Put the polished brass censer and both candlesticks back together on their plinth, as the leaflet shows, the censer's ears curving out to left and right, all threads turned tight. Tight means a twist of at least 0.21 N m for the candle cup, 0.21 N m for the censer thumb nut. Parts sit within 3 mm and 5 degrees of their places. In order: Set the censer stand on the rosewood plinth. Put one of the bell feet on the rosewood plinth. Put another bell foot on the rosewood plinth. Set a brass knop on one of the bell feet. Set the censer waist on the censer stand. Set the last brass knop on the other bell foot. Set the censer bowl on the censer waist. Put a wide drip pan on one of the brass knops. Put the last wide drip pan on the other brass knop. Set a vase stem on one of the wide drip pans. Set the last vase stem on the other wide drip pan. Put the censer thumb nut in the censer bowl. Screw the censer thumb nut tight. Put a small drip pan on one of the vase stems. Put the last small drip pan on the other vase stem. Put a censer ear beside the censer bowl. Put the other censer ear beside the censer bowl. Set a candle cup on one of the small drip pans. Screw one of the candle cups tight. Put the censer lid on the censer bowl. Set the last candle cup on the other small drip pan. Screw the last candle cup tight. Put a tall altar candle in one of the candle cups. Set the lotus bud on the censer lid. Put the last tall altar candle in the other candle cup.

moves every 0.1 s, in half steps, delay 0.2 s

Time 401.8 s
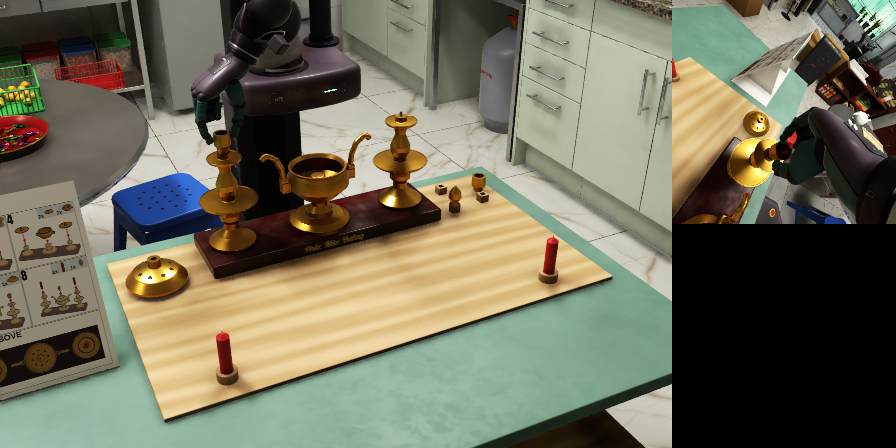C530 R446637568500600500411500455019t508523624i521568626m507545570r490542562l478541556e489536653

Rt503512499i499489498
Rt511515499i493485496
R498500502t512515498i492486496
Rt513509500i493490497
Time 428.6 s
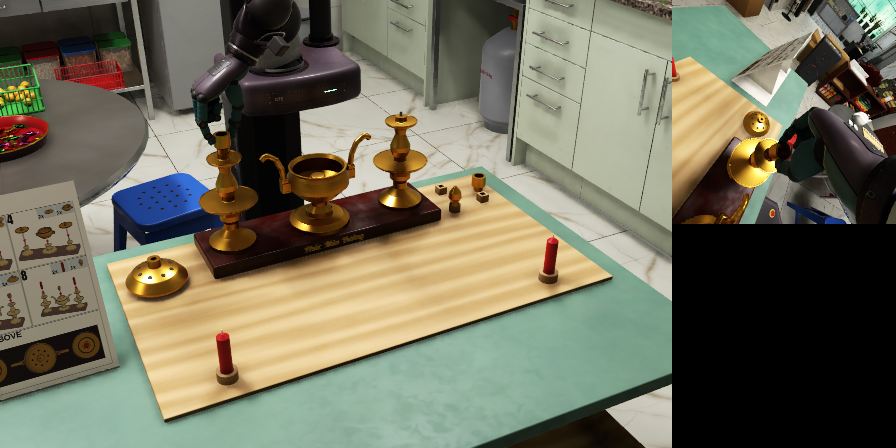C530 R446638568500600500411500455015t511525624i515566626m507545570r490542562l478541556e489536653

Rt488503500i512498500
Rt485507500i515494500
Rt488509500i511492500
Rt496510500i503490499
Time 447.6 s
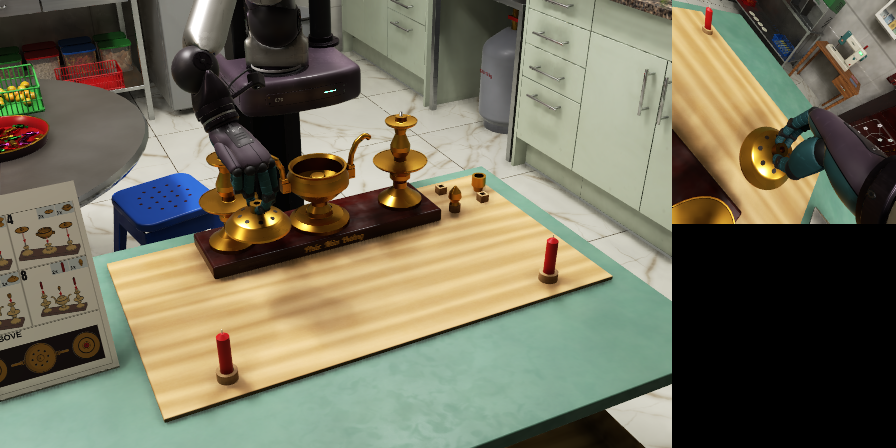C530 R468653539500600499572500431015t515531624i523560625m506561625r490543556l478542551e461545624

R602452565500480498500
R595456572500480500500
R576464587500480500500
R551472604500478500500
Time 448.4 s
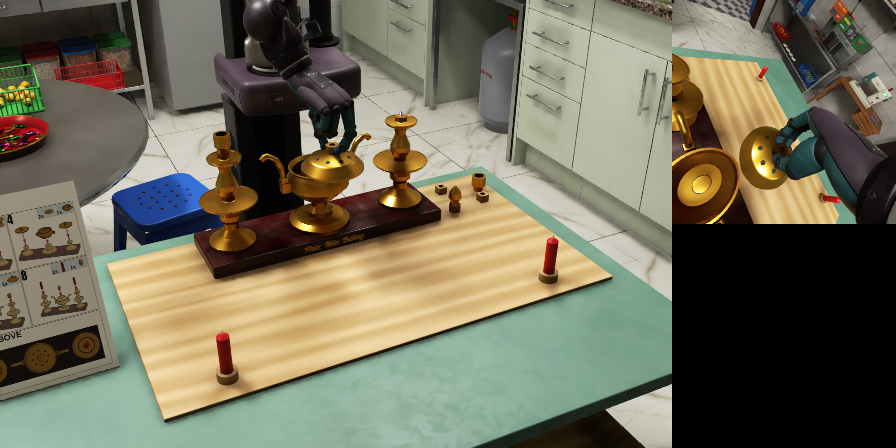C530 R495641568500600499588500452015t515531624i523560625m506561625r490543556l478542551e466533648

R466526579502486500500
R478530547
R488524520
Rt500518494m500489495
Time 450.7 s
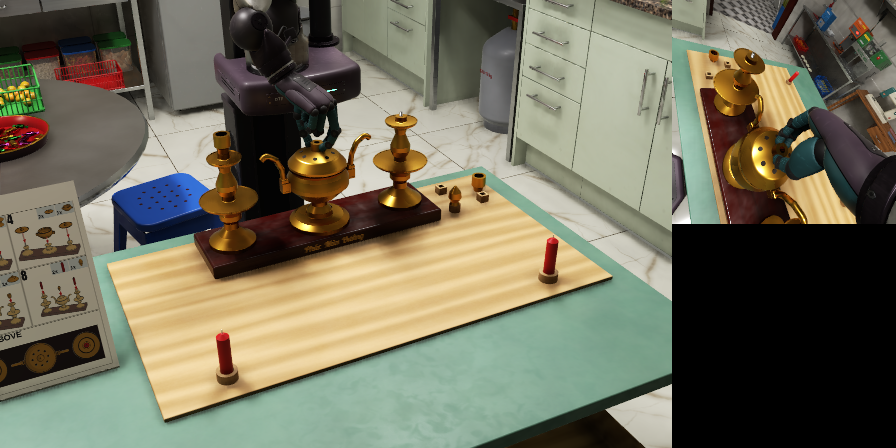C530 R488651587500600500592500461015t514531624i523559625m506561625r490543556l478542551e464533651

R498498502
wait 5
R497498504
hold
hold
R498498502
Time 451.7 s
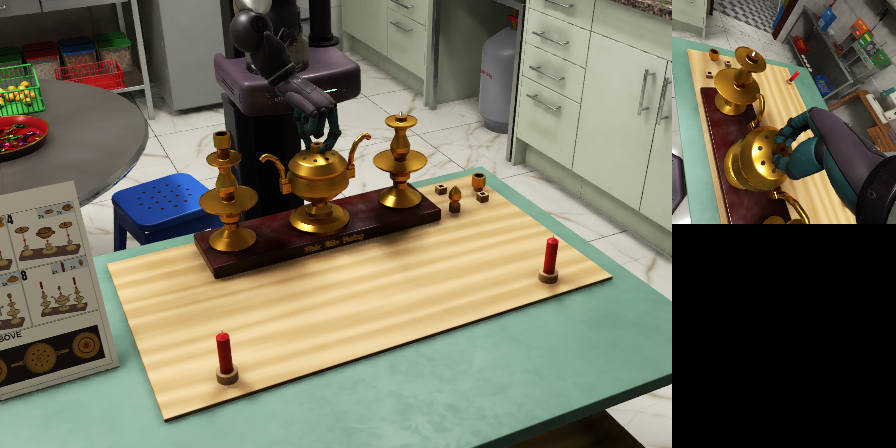C530 R487652587500600500592500461015t515531624i524560625m507561625r490543556l478542551e463533651

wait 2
R498500502t501509497i499496499m500494497
R498498502t499500500i500499500m500499500
R498486502t500498500i500502500m500502500
R498470502t500496500i500504500m500504500
R500464502t500493500i500509500m500509500r500499502l500499501
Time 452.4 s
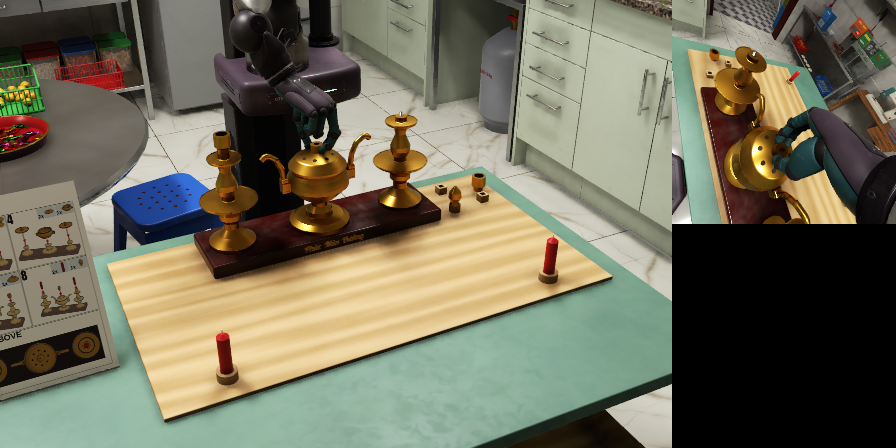C530 R487651587500600500592500461018t515529624i524560625m507562625r490543556l478542551e463532651

R500466502i500509500r500497503l501497503
R500480502t500496500r500498506l500499504
Rt500499500m500501500r500499504l500499503
R498496502r500500503l500501504
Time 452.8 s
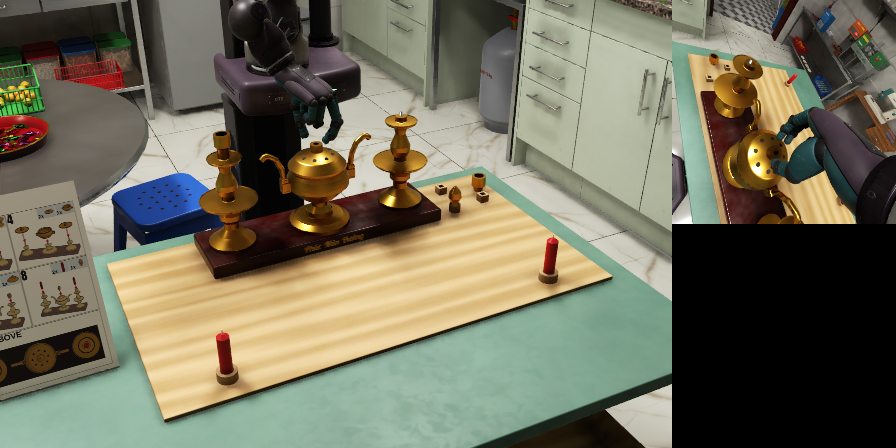C530 R487646587500600500592500461033t515522624i524570625m507571625r490540559l478539553e464531656

Ri500500501r500500502l501499504
Rr500500502l501499504
Rr500500502l500500501
Rt500497501i499505501m499496498r500500502
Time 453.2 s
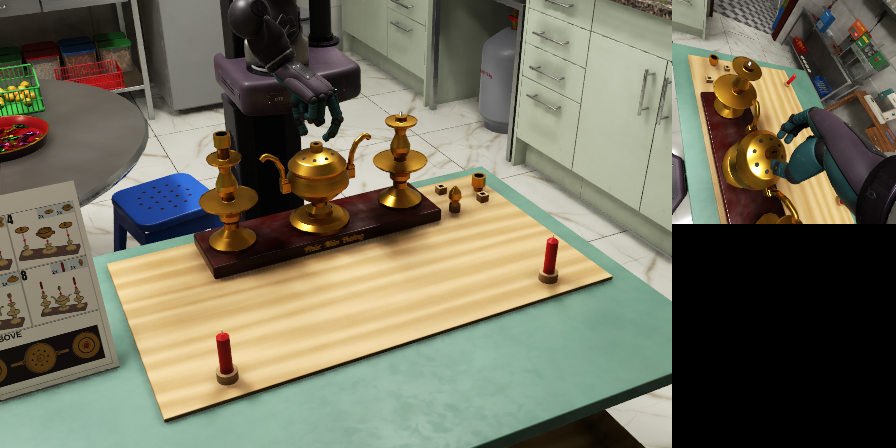C530 R487645587500600500592500461034t515522624i524571625m507571625r490540562l479539558e464531656

Rt500486502i497517502m498483486r500500502
Rt500474501i496528500m499474467r500500502
Rt501472499i496529497m500478458l501500501
Rt500478497i494519496m501489467
Rm501497483
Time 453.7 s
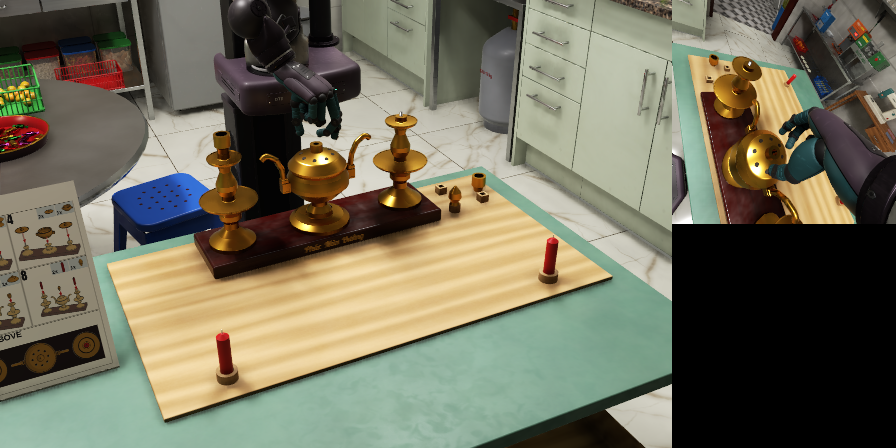C530 R487645587500600500592500461051t515504626i521592627m505548603r490540565l478540558e464531656

Rm501499494l500499501
Rm500501495
R502496502t500505501i499494501
R517482509t500516501i499488501
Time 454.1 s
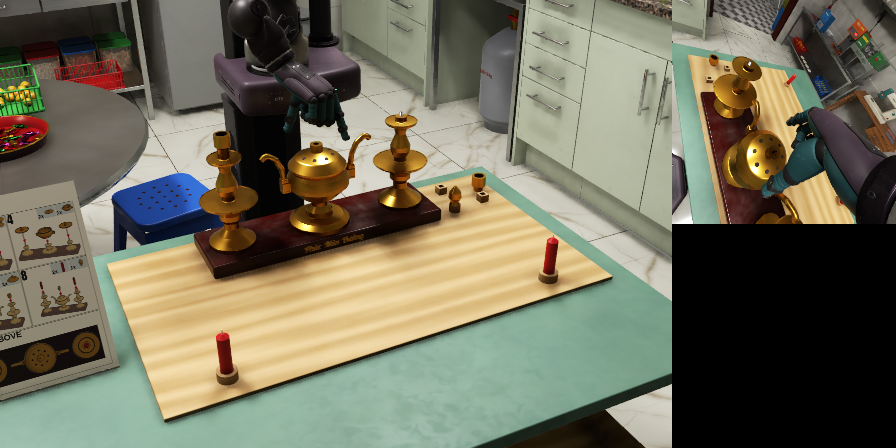C530 R487645587500600500592500461071t515488623i516606624m506542577r490540566l479539559e464531656

R537464519i499488501
R562442531t500512500i500486500
R578430540t500512500i500486500
R591434547t500507500i500487500
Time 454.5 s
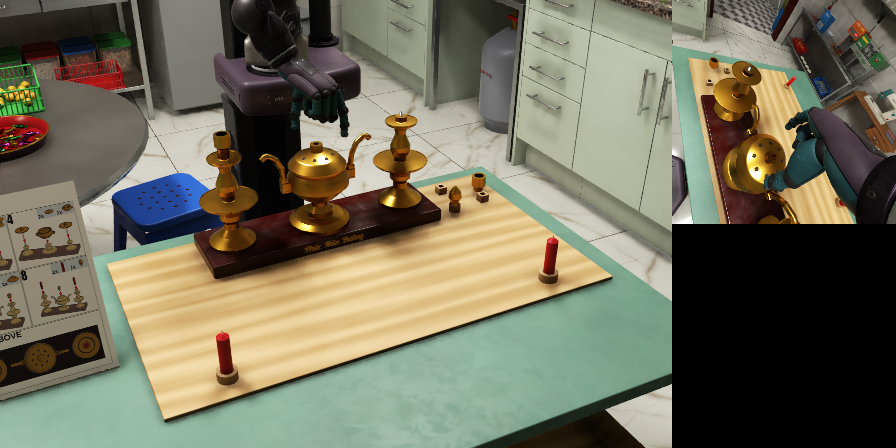C530 R491641589500600500592500461051t515503624i515594625m506544574r490540566l479539560e464530663

R599446550t500507500i500494500
R606468553500502498500t500504500i500496500
R610488556
R610512556t500499500i500499500
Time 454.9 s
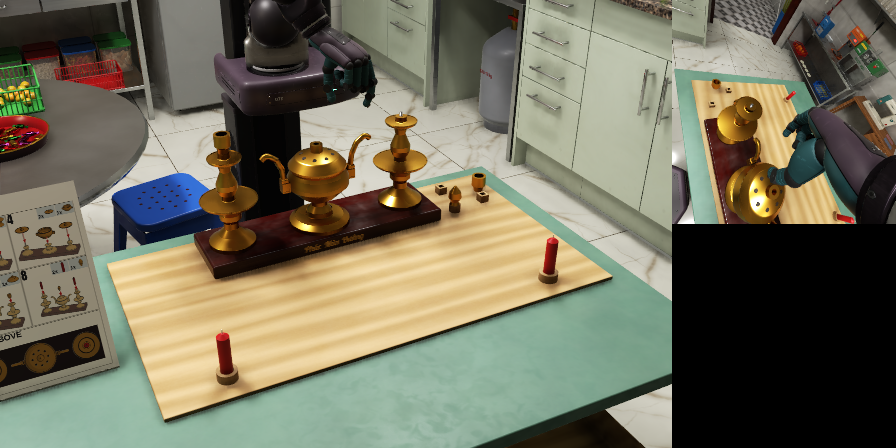C530 R506631596499600500592500461036t515511624i515580625m506544574r490540566l479539560e464529674

R610528554t501505500i501493500m500500499r500500499l500500499
R609540552t500502500i500500501m501500500r499500500l501500500
R607546551t500506500i500494500r500500499l500500499
R601554550t500499500i500503500m500500501r500500501l500500501
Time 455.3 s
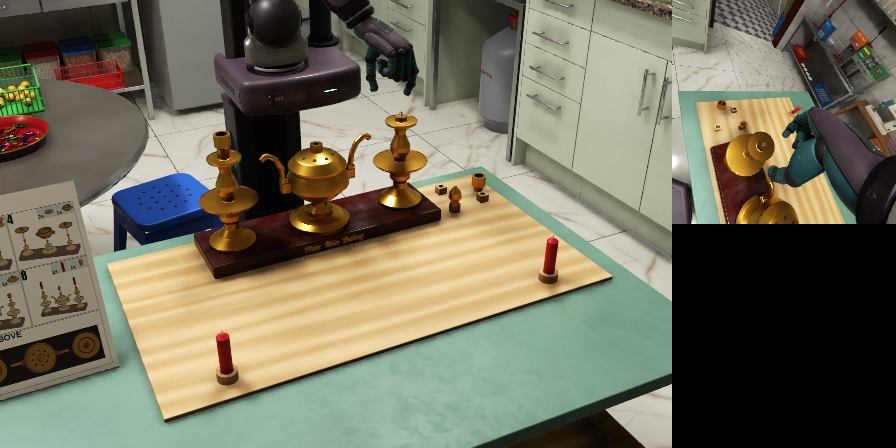C530 R528633607500600500592500461030t515515624i515576625m506544574r490540566l478539559e464529673

R597562550t500499500
R591572547i500504500
R586580544
R577590538
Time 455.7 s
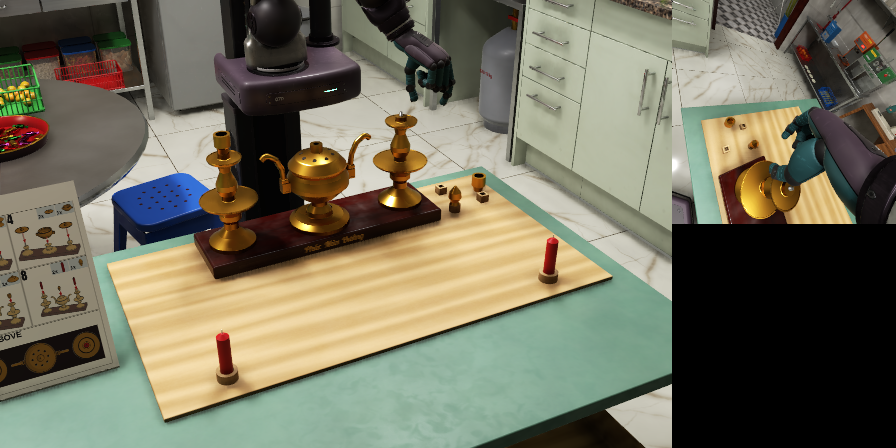C530 R547643615500600500592500461030t515516624i515578625m506544574r490540566l478539560e472531661

R569596535
R563602532
R560606531
R556606528
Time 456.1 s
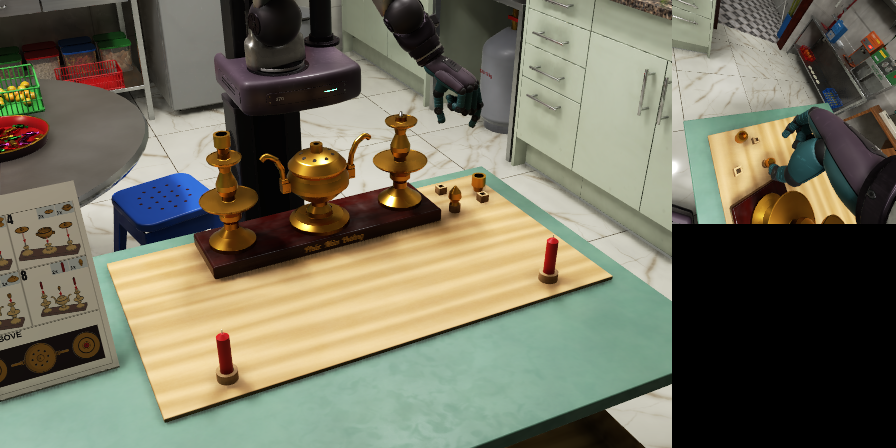C530 R561660622500600500592500461031t515515624i515578625m506544574r490540566l478539560e487538644

R552602527
R537586519
R520566514
R505538505
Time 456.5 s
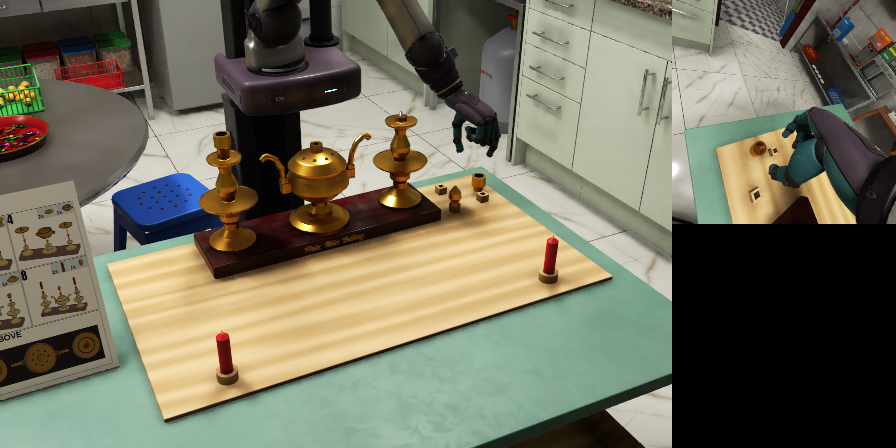C530 R571679627500600500592500461031t515515624i515578625m506544574r490540566l478539560e502552630

hold
hold
hold
R498514502t500506500i500495500e503516482
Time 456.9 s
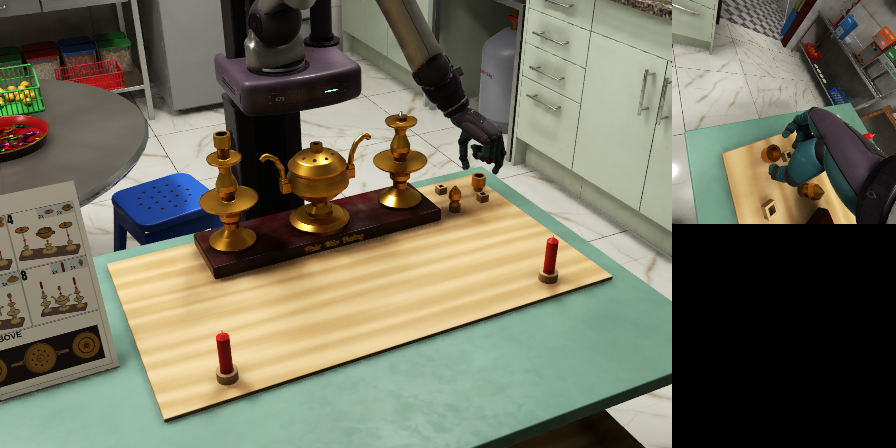C530 R573686628500600500592500461031t515515624i515578625m506544574r490540566l478539560e505557626

R495528503e507530473
R496534501i500495500e510536469
R496530501t500504500i500495500
R498518502t500504500i500495500
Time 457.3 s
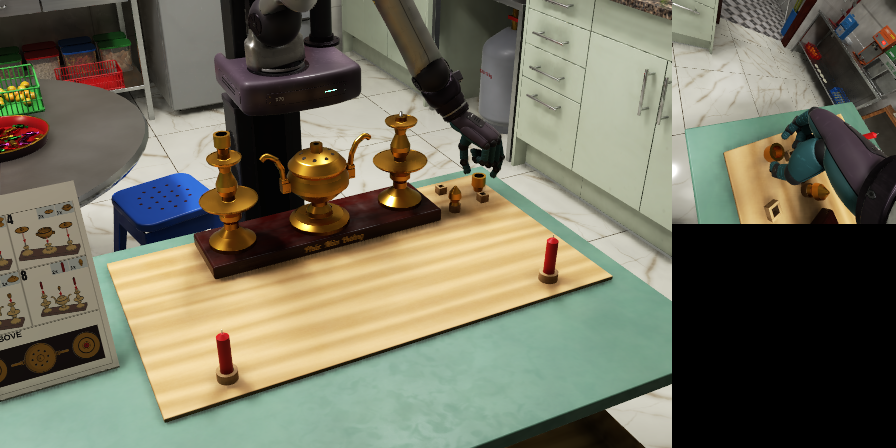C530 R573690628500600500592500461024t515520624i515574625m506544574r490540566l478539560e506560623

Rt500504500i500495500
Rt500504500i500495500
Rt500504500i500495500
Rt500500499i500495500
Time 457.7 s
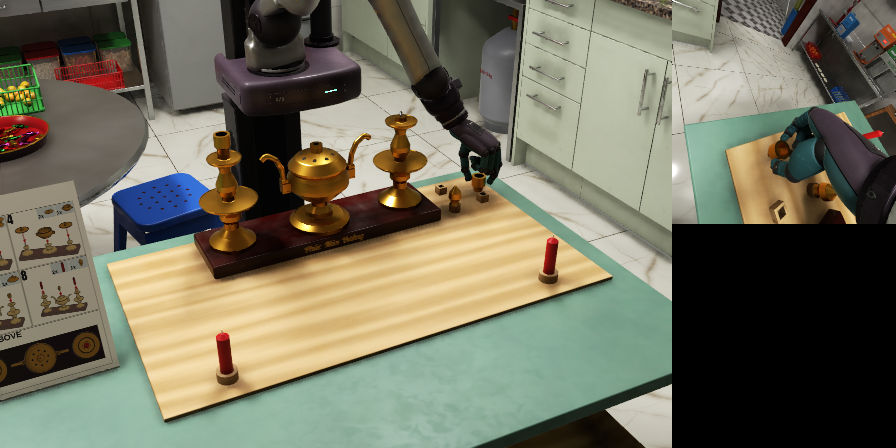C530 R573692628500600500592500461017t515524625i515569626m506544574r490540566l478539560e507563621

Rt500499500i500497500
Rt500508498i500493498m500500499r500500499l501500499
Rt501517496i501486495m500500497r500500497l501500497
Rt502523494i503481493
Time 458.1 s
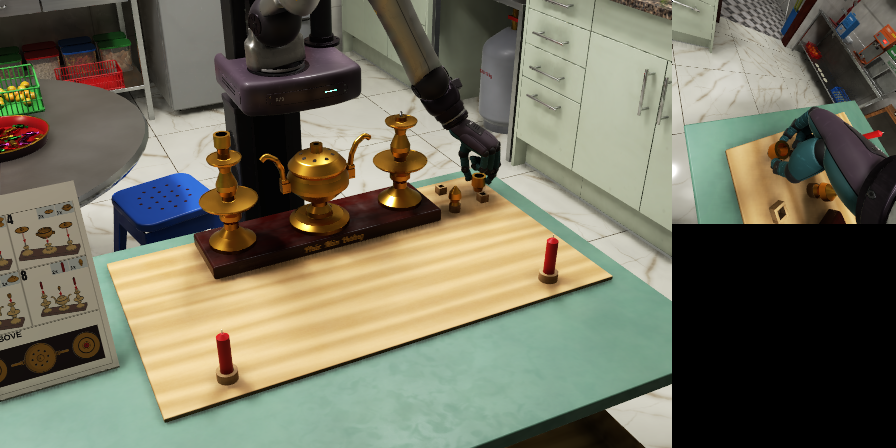C530 R573692628500600500592500461016t515524624i515566626m506544574r490540566l478539560e507563621

Rt502521494m500500497r500500497
Rm500500497r500500497l501500497
Rm500500497r500500497
Rm500500497r500500497
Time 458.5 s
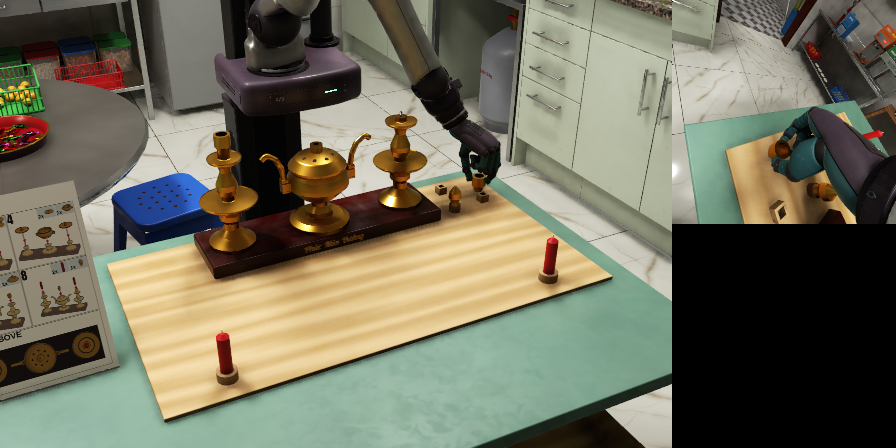C530 R573692628500600500592500461013t515526624i516565625m506544571r490540563l479539557e507563621

R496486499500498500500m500500497r500500497l500500498
R494466499
R481440493500498500500m500500497r500501497l500501498
R462420483500494500500
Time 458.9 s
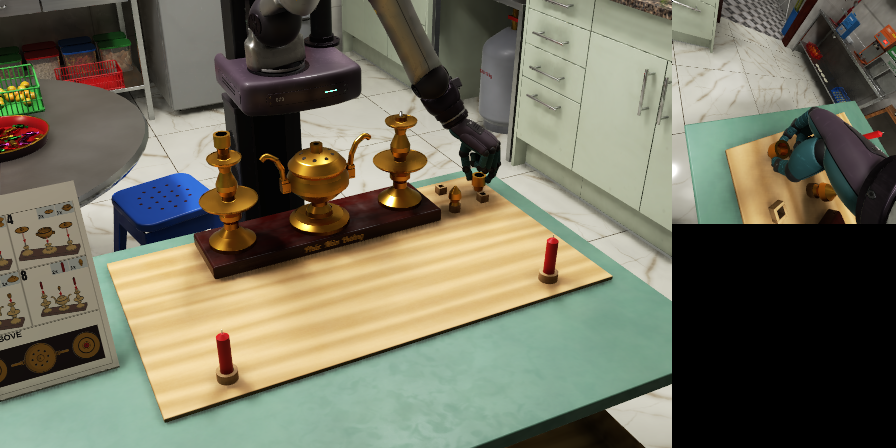C530 R572690628500600500592500461013t515527624i516565625m506544567r490540559l479539554e506561622

R448406475500492500500m500500497
R440400471500490500500m500501498r499501499l500501499
R438398471500490500500
R436398470500490500500
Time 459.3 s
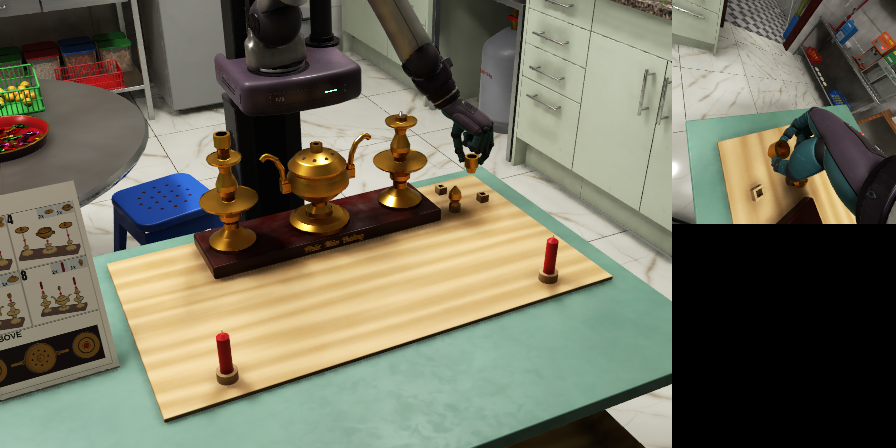C530 R566677625500600500593500464013t515527624i516565625m506544564r490541558l479540552e497551627

R436396470502490500500m500500499r500501499l500501499
R437396468502490500500
R436396470500488502500
R436396470500488502500
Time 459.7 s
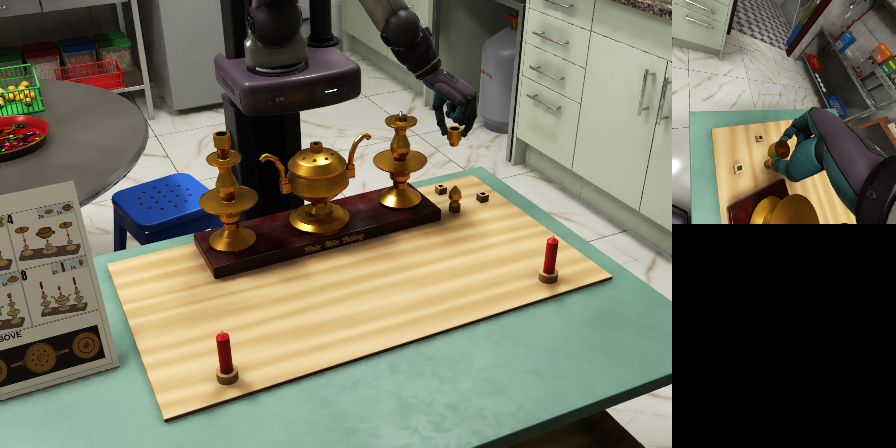C530 R555659619501600500595499470013t515527624i516565625m506545563r490542557l478541551e478539638

R437398468500488500500e444470600
R433400468502490500500e467476606
R427416465502490500500
R416438459500490500500
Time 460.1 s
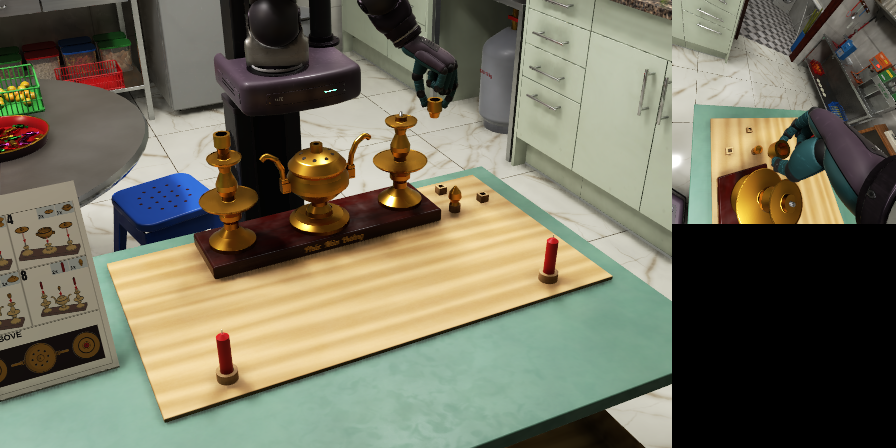C530 R544641614500600499597500477013t515527624i516565625m506545562r490542556l478542551e463532654

R422470460500490498500
R442502470
R468516484502496500500
R487514494
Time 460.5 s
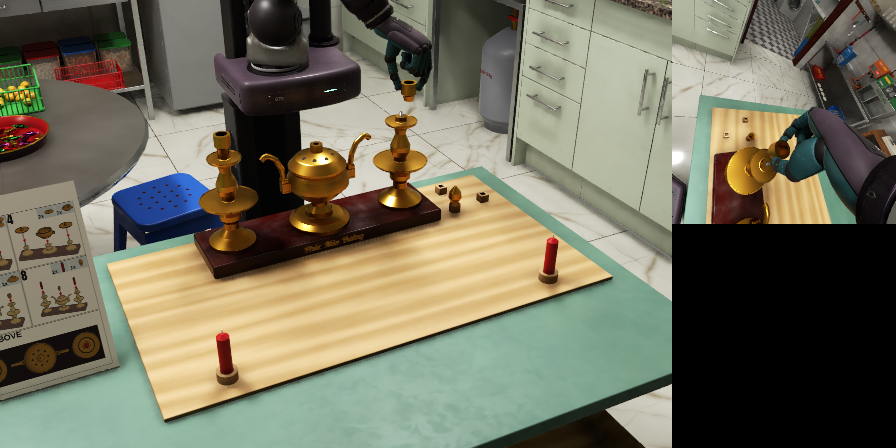C530 R530632606500600499599499483013t515527624i516565625m506545562r490542556l478542551e461530668

hold
hold
hold
R498502502
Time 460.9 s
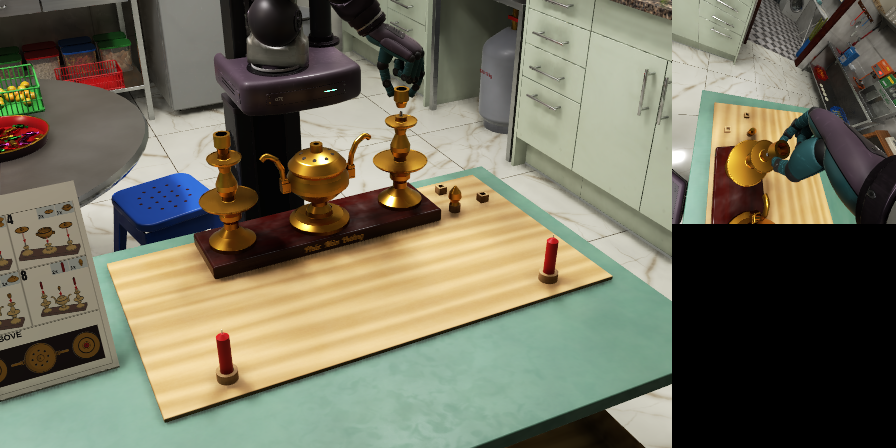C530 R528634606500600500599500484013t515527624i516565625m506545562r490542556l478542551e461530665

R496506499
R496510499
R496510499
R498510502
R498510502
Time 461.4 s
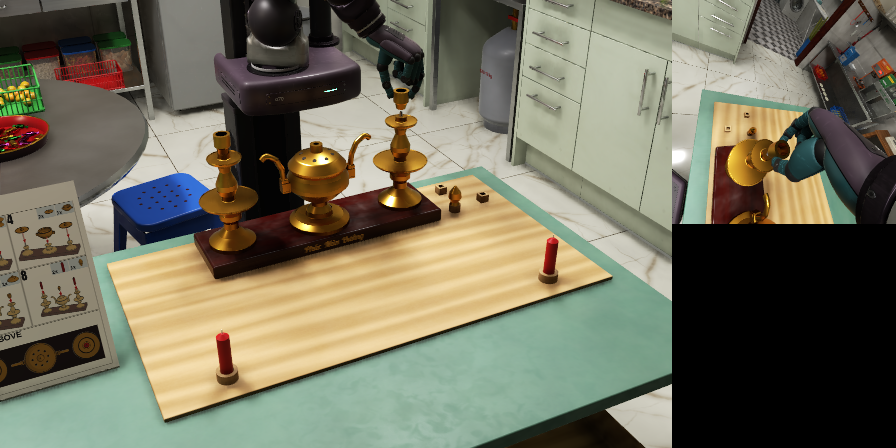C530 R528635605500600500599500484013t515527624i516565625m506545562r490542556l478542551e460530663

R498510502
R498508502
R498508502
R498508502
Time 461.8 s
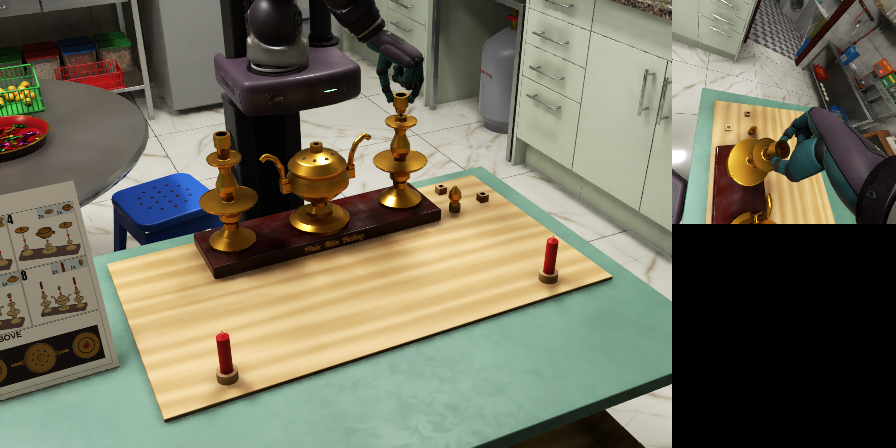C530 R528637605500600500599500484013t515527624i516565625m506545562r490542556l478542551e460530661

R498510500
hold
R498498500
hold
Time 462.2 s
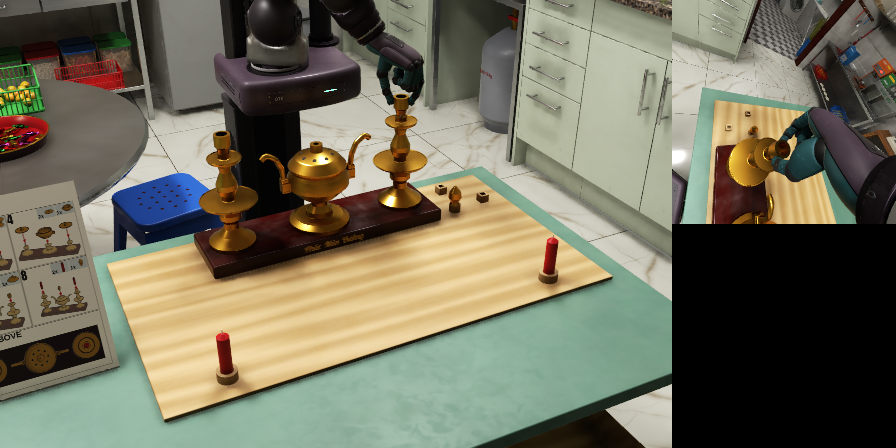C530 R528638605500600500599500484013t515527624i516565625m506545562r490542556l478542551e459530660

hold
hold
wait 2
R496500499500524500500
R496500499500546500500
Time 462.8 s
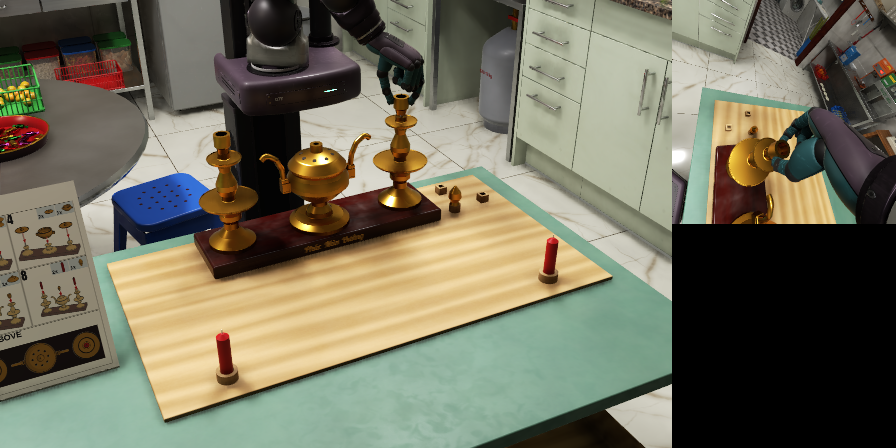C530 R528638605500600500599500484013t515527624i516565625m506545562r490542556l478542551e459530661

R498500502498562500500
R498500502498566500500
R496500501500560500500
R496500499500552500500t503520494r500501499
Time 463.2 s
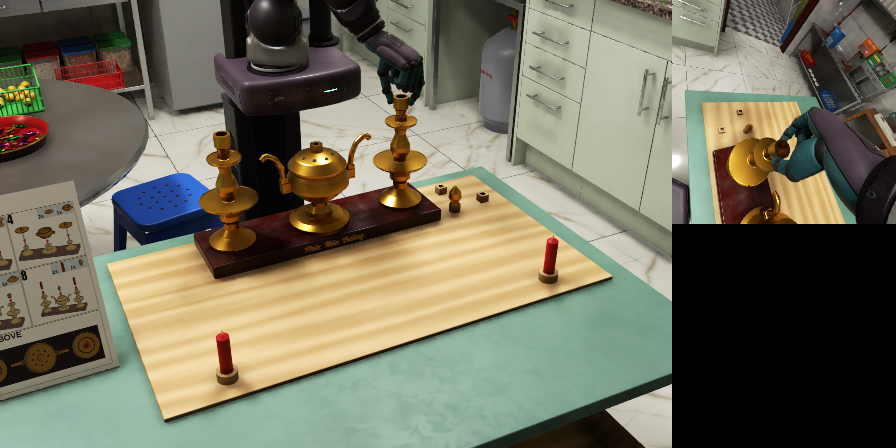C530 R528638605500600500591500458013t515527624i516565625m506545562r490542556l478542551e462529670

R496500499500546500500
R498500502500542500500
R498500502500538500500
R498500502500538500500
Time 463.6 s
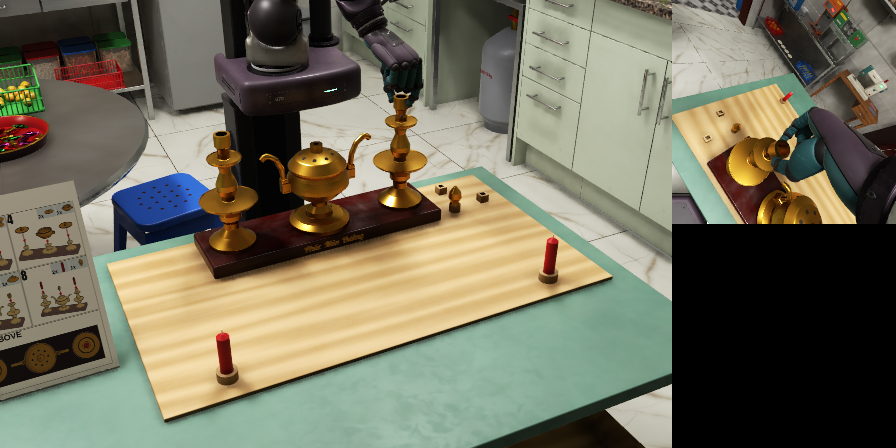C530 R528638605500600500573500431013t516527624i516565625m506545562r490543556l478542551e464529675

R498500502500538500500
R498500502500542500500
R498498502500544500500
R498498500500550500500
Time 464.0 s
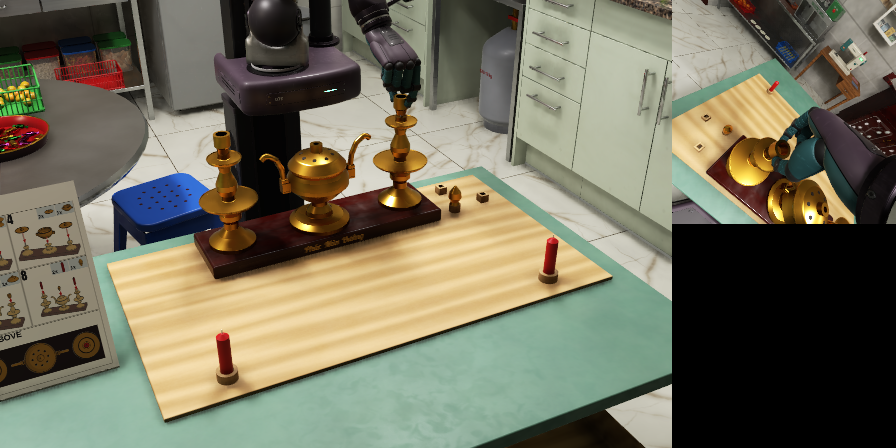C530 R528638606500600500555500416013t515527624i516565625m506545562r490543556l478542551e464529676

R498498500500558500500
R498496500500564500500e484502428
R498496500498568500500
R498496500498560500500
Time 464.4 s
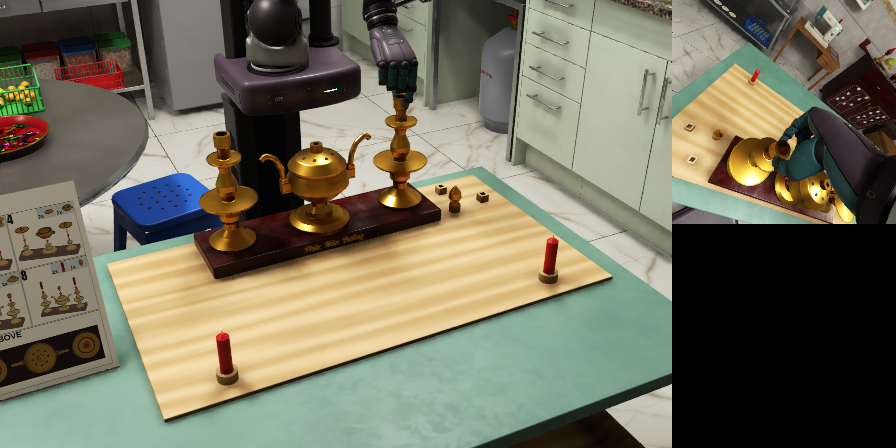C530 R528638606500600501526501404013t515527624i516565625m506545562r490543556l478542551e463529670

R498496500498538500500
hold
hold
Rt505520494
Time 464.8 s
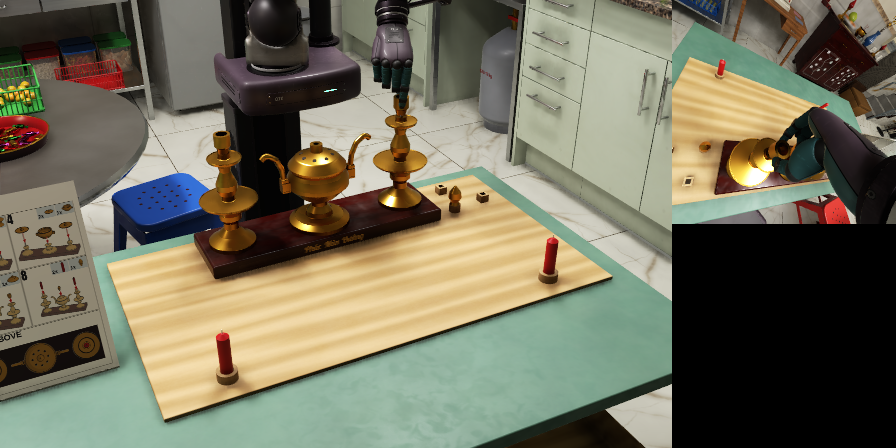C530 R528637605500600500496500400013t515527624i516565625m506545562r490543556l478542551e462530660

hold
Rt501510497i501490497m500500501r500500501l500500501
Rt499498500i500503500m500500502r500499502
Rt498496500i501505500m500500503l500499502
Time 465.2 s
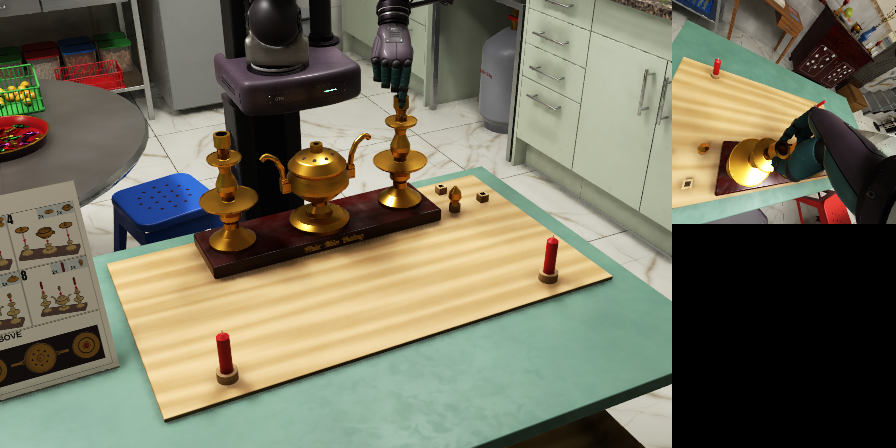C530 R528637605500600500495500400013t516527624i516565625m506545562r490543556l478542551e462531659

Rt493497500i506503500r500499502l501499502
Rt487502500i512499500m500500502r500500502l501499502
Rt484507500i515493500m500500502r500500502
Rt488509500i511492500l500500502
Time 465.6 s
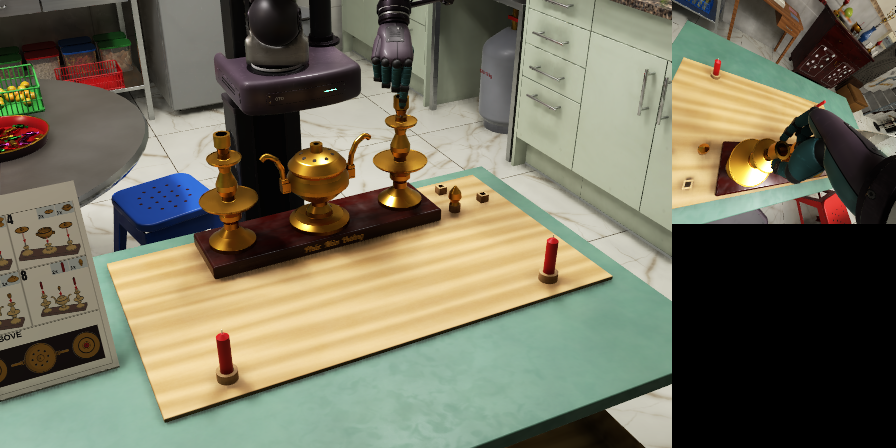C530 R528637605500600500495500400019t511523624i519569625m506545565r490542558l478541553e462530659

Rt497510500i504491499m500500502r500500501
Rt507513499i496488497r500500501
Rt512515498i491485495
Rt514510500i492489497r500500501
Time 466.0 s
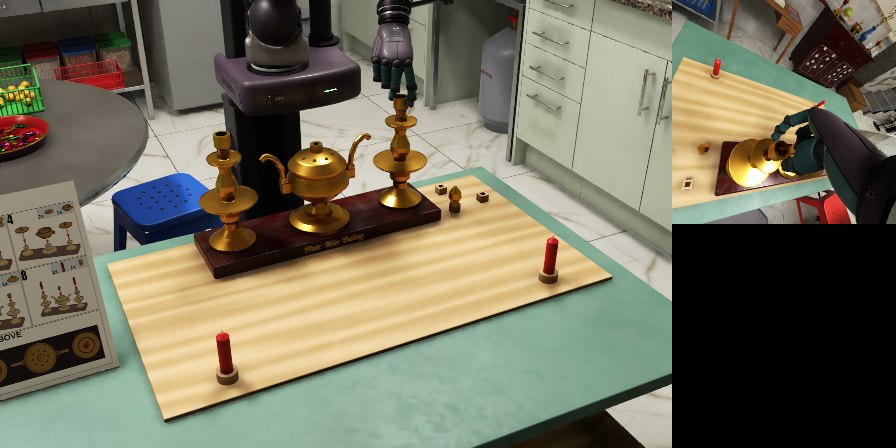C530 R528637605500600500495500400005t498532624i532559625m506545567r490542560l478540555e462530659

Rt514509499
Ri493489496m500500501
Rt514511497i493489495
Rt514512496i492489494l501500501
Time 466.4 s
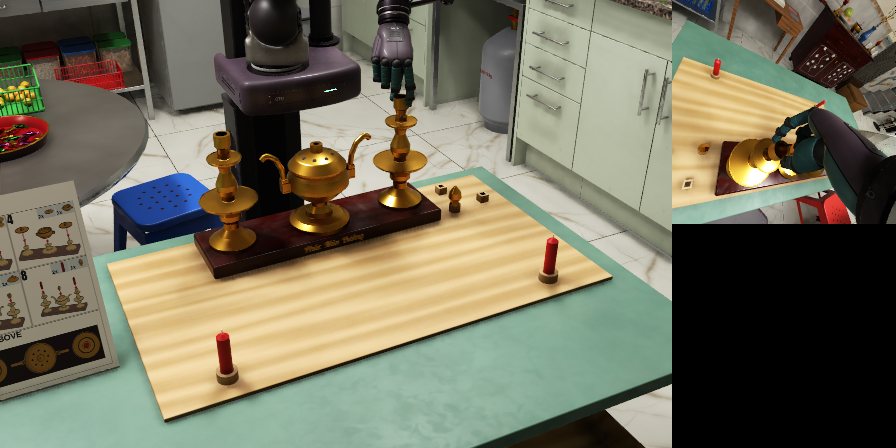C530 R528637605500600500495500400005t501532625i529559625m506545568r490542561l478541555e462530660

Rt514513495
Rt514515495i494487495
Rt512516495i495486495
Rt511517495
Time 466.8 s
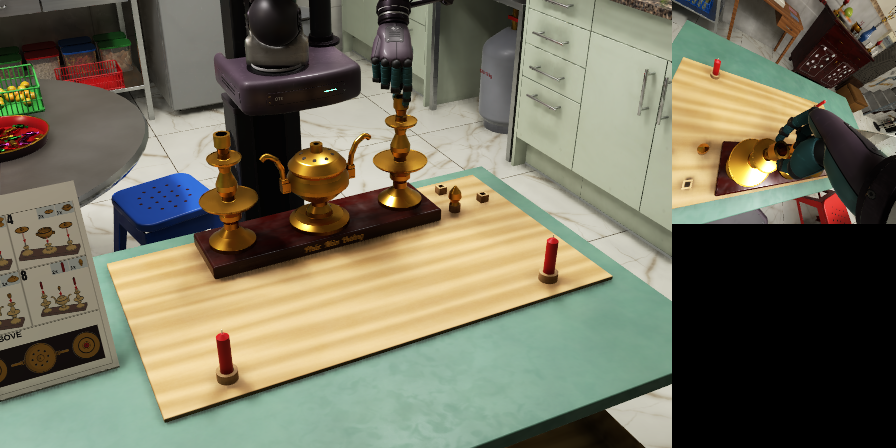C530 R528637605500600500495500400012t508527624i522563625m506545569r490542561l479540556e462530659

Rt504500500i496501500
Rt502498499i498504500
Rt501496499i499505500
Rt497498500i503504500
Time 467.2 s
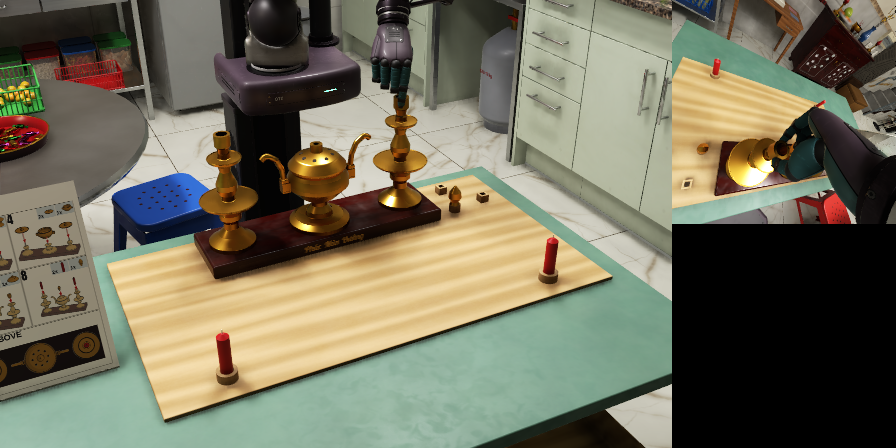C530 R528637605500600500495500400015t515525625i515565625m506545569r490542561l479540556e462530659

Rt490500500i510500500
Rt484505500i516495500
Rt484509500i515492500
Rt492510500i508491499
